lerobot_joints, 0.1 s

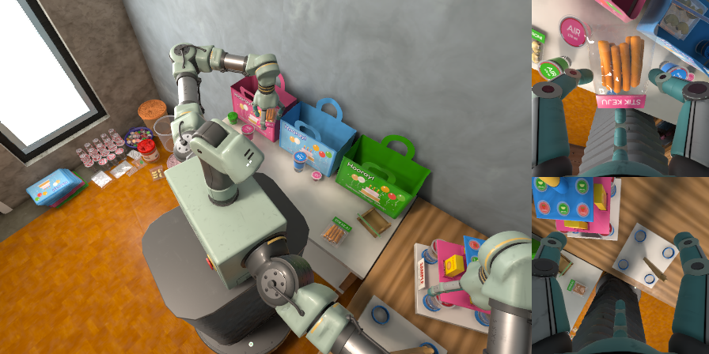R joints 129 80 -93 117 -146 149 -41, 369 -472 376, 24 -18 -95, -95 -26 -19, 142, tips 0 -82 147, 71 41 147, -71 41 147. L joints 116 71 -109 122 -116 110 -2, 381 360 229, 0 1 -100, 96 -29 0, 75, tips 0 49 146, 41 -24 146, -34 -19 146. Torso joints 321. Base. Camera -82 -332 1033, 31 47 -82, 83 -56 0
{"right_j1.pos": 129.0, "right_j2.pos": 80.2, "right_j3.pos": -93.1, "right_j4.pos": 117.1, "right_j5.pos": -146.0, "right_j6.pos": 148.8, "right_j7.pos": -40.5, "right_grip.pos": 100, "right_thumb_x.pos": 0.0, "right_thumb_y.pos": -81.8, "right_thumb_z.pos": 146.7, "right_index_x.pos": 70.7, "right_index_y.pos": 40.8, "right_index_z.pos": 146.7, "right_middle_x.pos": -70.7, "right_middle_y.pos": 40.8, "right_middle_z.pos": 146.7, "left_j1.pos": 116.0, "left_j2.pos": 70.8, "left_j3.pos": -109.3, "left_j4.pos": 122.4, "left_j5.pos": -116.2, "left_j6.pos": 109.8, "left_j7.pos": -2.3, "left_grip.pos": 53, "left_thumb_x.pos": 0.0, "left_thumb_y.pos": 49.2, "left_thumb_z.pos": 146.3, "left_index_x.pos": 41.4, "left_index_y.pos": -23.9, "left_index_z.pos": 146.4, "left_middle_x.pos": -34.0, "left_middle_y.pos": -19.3, "left_middle_z.pos": 145.7, "t1.pos": 321.4, "forward.pos": 0.0, "left.pos": 0.0, "turn_left.pos": 0.0}

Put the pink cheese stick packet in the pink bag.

{"right_j1.pos": 129.0, "right_j2.pos": 80.2, "right_j3.pos": -93.1, "right_j4.pos": 117.1, "right_j5.pos": -146.0, "right_j6.pos": 148.8, "right_j7.pos": -40.5, "right_grip.pos": 100, "right_thumb_x.pos": 0.0, "right_thumb_y.pos": -81.8, "right_thumb_z.pos": 146.7, "right_index_x.pos": 70.7, "right_index_y.pos": 40.8, "right_index_z.pos": 146.8, "right_middle_x.pos": -70.7, "right_middle_y.pos": 40.8, "right_middle_z.pos": 146.8, "left_j1.pos": 122.8, "left_j2.pos": 69.7, "left_j3.pos": -109.6, "left_j4.pos": 107.9, "left_j5.pos": -117.9, "left_j6.pos": 120.8, "left_j7.pos": -4.5, "left_grip.pos": 42, "left_thumb_x.pos": 0.0, "left_thumb_y.pos": 43.8, "left_thumb_z.pos": 146.1, "left_index_x.pos": 35.6, "left_index_y.pos": -17.3, "left_index_z.pos": 145.5, "left_middle_x.pos": -33.8, "left_middle_y.pos": -19.1, "left_middle_z.pos": 145.7, "t1.pos": 321.4, "forward.pos": -0.1, "left.pos": 0.0, "turn_left.pos": 0.0}
